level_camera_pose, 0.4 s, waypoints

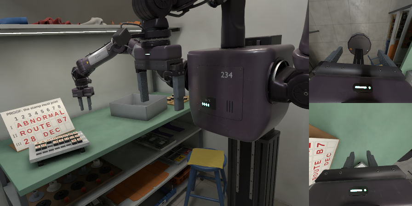R -427 325 1146, 0 100 0, 100 0 -10, 38. L 3 126 460, 0 100 0, -64 0 77, 110. Base. Camera 469, -2 27 96, 100 8 0
R393581537500600500600500490038 L501531365500600500436500577110 B500500500

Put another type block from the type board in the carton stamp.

R393581546500600500597500523038
